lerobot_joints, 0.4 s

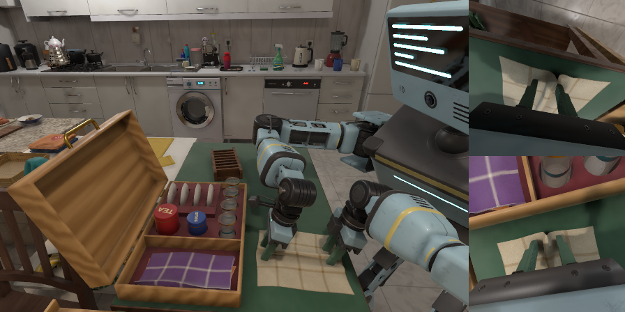R joints 131 38 -99 113 75 -89 -71, 530 -182 816, 27 -18 -95, -54 -84 0, 37. L joints 129 5 -95 116 -106 80 -99, 386 -84 816, 25 -18 -95, 55 84 -1, 36. Torso joints 286. Base. Camera 849 241 1386, -42 -78 -46, -88 48 -1
{"right_j1.pos": 131.1, "right_j2.pos": 37.7, "right_j3.pos": -99.5, "right_j4.pos": 112.9, "right_j5.pos": 74.6, "right_j6.pos": -88.9, "right_j7.pos": -71.2, "right_grip.pos": 33, "left_j1.pos": 129.3, "left_j2.pos": 4.5, "left_j3.pos": -95.1, "left_j4.pos": 116.1, "left_j5.pos": -105.6, "left_j6.pos": 79.7, "left_j7.pos": -99.3, "left_grip.pos": 33, "t1.pos": 286.4, "forward.pos": 0.0, "left.pos": 0.0, "turn_left.pos": 0.0}

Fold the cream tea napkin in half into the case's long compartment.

{"right_j1.pos": 131.0, "right_j2.pos": 37.7, "right_j3.pos": -99.5, "right_j4.pos": 113.0, "right_j5.pos": 74.5, "right_j6.pos": -88.8, "right_j7.pos": -71.1, "right_grip.pos": 40, "left_j1.pos": 129.0, "left_j2.pos": 4.9, "left_j3.pos": -95.2, "left_j4.pos": 116.0, "left_j5.pos": -105.3, "left_j6.pos": 79.5, "left_j7.pos": -99.8, "left_grip.pos": 40, "t1.pos": 286.3, "forward.pos": 0.2, "left.pos": -0.2, "turn_left.pos": 0.0}
